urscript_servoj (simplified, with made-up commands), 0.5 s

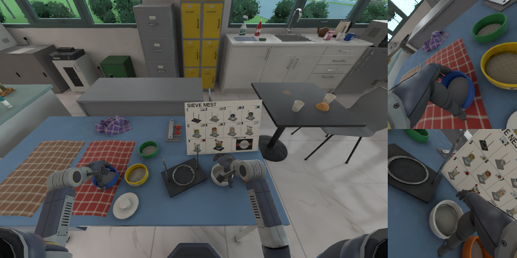R joints 59 5 -65 104 14 -70 -14, 456 -139 846, 0 0 -100, 93 37 0, 96, tips 15 -28 114, 21 123 113, 4 122 115, -13 123 111, -29 119 90. L joints 100 30 -81 94 32 -61 -3, 438 431 842, 0 0 -100, -98 -22 0, 96, tips 14 18 121, 21 -108 123, 4 -106 126, -13 -101 122, -28 -99 105. Torso joints 631. Base. Head 0 45. Camera 114 1 1494, 71 0 -71, 0 -100 0
right: servoj([1.0223, 0.0952, -1.1330, 1.8134, 0.2507, -1.2270, -0.2507])
right: rq_move(0)
right: set_thumb([0.015, -0.028, 0.114])
right: set_index([0.021, 0.123, 0.113])
right: set_middle([0.004, 0.122, 0.115])
right: set_ring([-0.013, 0.123, 0.111])
right: set_little([-0.029, 0.119, 0.090])
left: servoj([1.7429, 0.5227, -1.4131, 1.6466, 0.5597, -1.0666, -0.0551])
left: rq_move(0)
left: set_thumb([0.014, 0.018, 0.121])
left: set_index([0.021, -0.108, 0.123])
left: set_middle([0.004, -0.106, 0.126])
left: set_ring([-0.013, -0.101, 0.122])
left: set_little([-0.028, -0.099, 0.105])
set_torso([0.631])
set_base([0.000, 0.000, 0.0000])
set_head([0.0012, 0.7848])

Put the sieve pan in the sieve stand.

right: servoj([1.0429, 0.0393, -1.1183, 1.7559, 0.2346, -1.1565, -0.3194])
right: set_thumb([0.015, -0.024, 0.116])
right: set_index([0.021, 0.118, 0.117])
right: set_middle([0.004, 0.119, 0.118])
right: set_ring([-0.013, 0.117, 0.115])
right: set_little([-0.028, 0.115, 0.094])
left: set_thumb([0.015, 0.027, 0.115])
left: set_index([0.021, -0.120, 0.115])
left: set_middle([0.004, -0.120, 0.117])
left: set_ring([-0.013, -0.119, 0.114])
left: set_little([-0.028, -0.116, 0.093])
set_head([0.0026, 0.7848])
